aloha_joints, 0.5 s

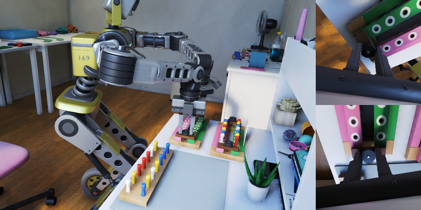R joints 104 80 -113 124 -93 81 144, 338 -327 58, 0 0 -100, 99 -16 0, 26. L joints 91 -9 -99 71 94 -81 -165, 416 -118 57, 0 0 -100, -90 -44 0, 26. Torso joints 231. Base. Camera 199 -1128 448, 4 94 -35, 100 -2 5
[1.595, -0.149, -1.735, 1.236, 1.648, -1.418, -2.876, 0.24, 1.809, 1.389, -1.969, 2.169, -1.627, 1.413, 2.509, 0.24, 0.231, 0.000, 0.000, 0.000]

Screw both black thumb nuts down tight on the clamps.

[1.595, -0.149, -1.735, 1.236, 1.648, -1.418, -2.876, 0.35, 1.809, 1.389, -1.969, 2.169, -1.627, 1.413, 2.509, 0.34, 0.231, 0.000, 0.000, 0.000]
